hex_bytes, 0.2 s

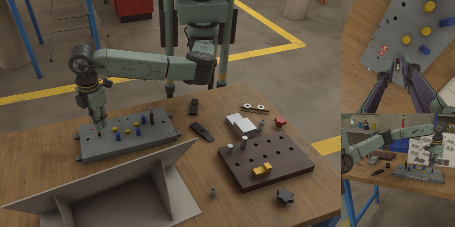R -262 641 713, 0 100 0, 79 0 -62, 17. Base. Camera 731, -2 65 76, 100 2 0

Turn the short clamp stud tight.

8007DC7F97FD7F826FDB1800800800
